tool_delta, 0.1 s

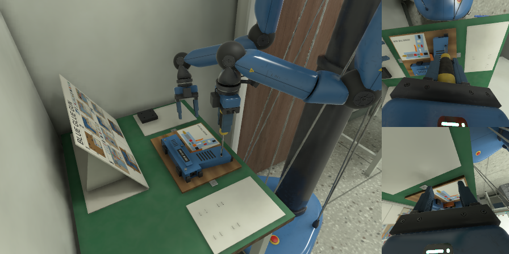R -16 605 842, 10 87 -49, 98 0 19, 60. L 100 470 603, 0 100 0, 19 0 -98, 30. Base. Camera 1432, -1 62 78, 100 1 0

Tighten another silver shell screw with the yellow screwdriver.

R500500500 L500500503500500555470 B500500500
